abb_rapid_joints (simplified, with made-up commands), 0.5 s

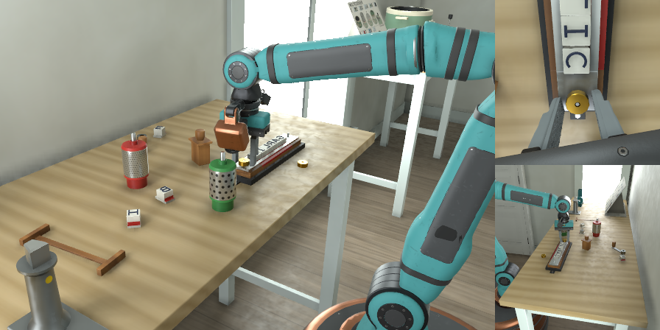R joints -13 -18 120 0 78 -92, 460 90 48, 0 0 -100, -97 -26 0, 36. Camera -145 943 518, 52 -74 -42, -82 -58 2
MoveAbsJ [-12.7,-17.9,119.6,0.1,78.1,-92.4], v10, fine, tool0;
g_MoveTo 35.6;

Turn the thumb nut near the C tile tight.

MoveAbsJ [-12.6,-17.8,119.6,0.2,78.2,-155.4], v10, fine, tool0;
